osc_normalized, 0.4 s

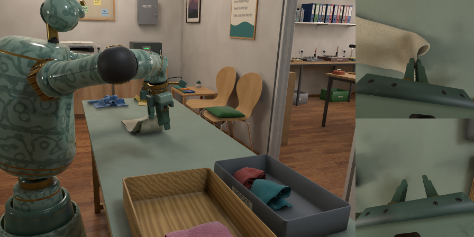R 454 -246 142, 17 4 -98, 13 -99 -2, 40. L 487 61 86, 2 -10 -99, 14 -99 10, 6. Base. Camera 148 -1268 469, 32 91 -28, 95 -32 2

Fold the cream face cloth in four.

[0.000, 0.000, 0.000, 0.000, 0.000, 0.000, 0.27, -0.011, 0.108, 0.106, -0.095, -0.018, 0.000, 0.87, 0.000, 0.000, 0.000]
